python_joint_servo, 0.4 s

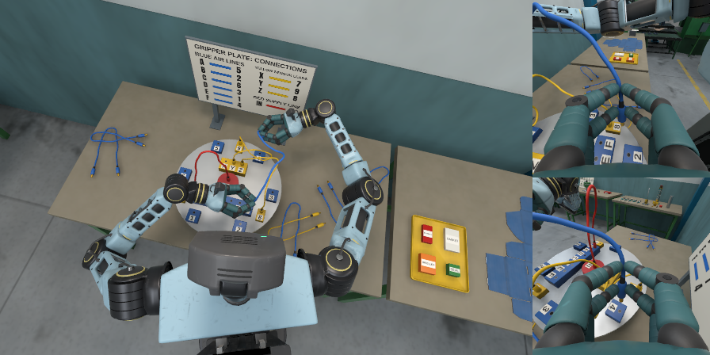R joints 66 39 -57 61 133 -83 4, 566 -125 1049, -10 92 -37, 99 14 8, 0, tips 19 -5 131, 19 11 131, -19 12 131, -19 -10 130. L joints 27 37 -38 131 97 -60 51, 310 -50 1061, -17 -93 -31, -98 18 1, 0, tips 18 6 131, 19 -10 131, -19 -10 131, -19 12 131. Torso joints 705. Base. Camera 1 -9 1939, 41 -11 -91, -11 -99 7
right.servo_j([1.153, 0.675, -1.000, 1.071, 2.317, -1.441, 0.062])
right.gripper.move(0.000)
right.move_thumb(0.019, -0.005, 0.131)
right.move_index(0.019, 0.011, 0.131)
right.move_middle(-0.019, 0.012, 0.131)
right.move_ring(-0.019, -0.010, 0.130)
left.servo_j([0.470, 0.644, -0.670, 2.286, 1.685, -1.052, 0.894])
left.gripper.move(0.000)
left.move_thumb(0.018, 0.006, 0.131)
left.move_index(0.019, -0.010, 0.131)
left.move_middle(-0.019, -0.010, 0.131)
left.move_ring(-0.019, 0.012, 0.131)
torso.move(0.705)
base.move(0.000, 0.000, 0.000)

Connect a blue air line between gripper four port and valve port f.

right.servo_j([0.755, 0.612, -0.751, 1.005, 2.513, -1.312, -0.202])
right.move_thumb(0.019, 0.018, 0.116)
right.move_index(0.019, -0.023, 0.109)
right.move_middle(-0.019, -0.020, 0.110)
right.move_ring(-0.019, 0.021, 0.110)
left.servo_j([0.075, 0.556, -0.557, 2.070, 1.865, -0.846, 0.259])
left.move_thumb(0.018, -0.018, 0.116)
left.move_index(0.019, 0.024, 0.108)
left.move_middle(-0.019, 0.022, 0.110)
left.move_ring(-0.019, -0.022, 0.109)
torso.move(0.706)
